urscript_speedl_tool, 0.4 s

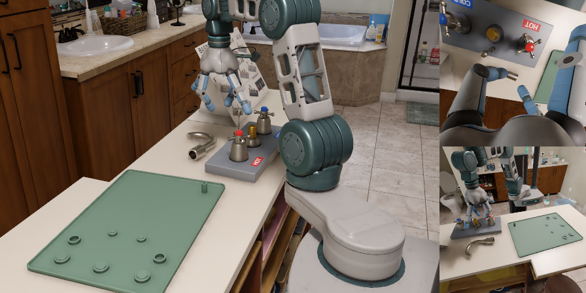R -3 410 1146, 0 100 0, -80 0 -59, 36, tips 0 -28 158, 124 0 138, 0 27 157, -124 0 138. Base. Camera 589, 0 43 90, 100 1 0

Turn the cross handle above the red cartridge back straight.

speedl(in_tool([0.114, -0.019, 0.039, 0.00, 0.00, -0.74]), a=5)
rq_move(198)
set_thumb([0.000, 0.000, 0.000])
set_index([0.000, 0.000, 0.000])
set_middle([0.000, 0.000, 0.000])
set_ring([0.000, 0.000, 0.000])
set_base([0.000, 0.000, 0.000])
